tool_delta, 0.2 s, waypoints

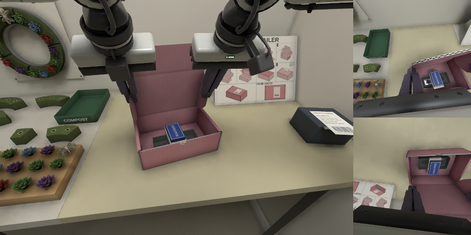R 83 194 376, -8 87 48, -99 -2 -13, 3. L -119 191 343, -10 87 48, 98 0 21, 4. Base. Head -10 37. Camera 362, 0 60 80, 100 0 0

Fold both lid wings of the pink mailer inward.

R527498511501493501501 L471497513498507498501 B500500500 E501500
